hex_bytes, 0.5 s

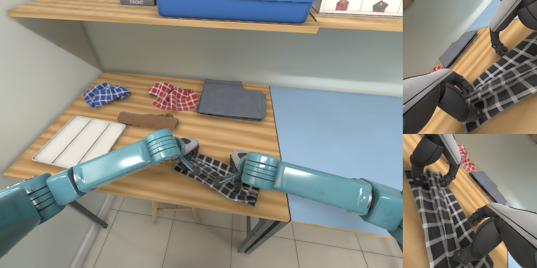R 112 536 292, 0 100 -3, 3 3 100, 74, tips 15 2 124, 21 92 126, 4 92 125. L -40 533 341, -1 100 -2, -37 -3 -93, 45, tips 16 -19 125, 21 -77 125, 4 -81 125. Base. Head 9 49. Camera 1332, 0 75 66, 100 0 0

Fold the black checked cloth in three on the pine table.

8057EB71F7FD80281C4C480383980F8007F48008007F280080E7F270380180082B893801815801800800800800800800800800800800800
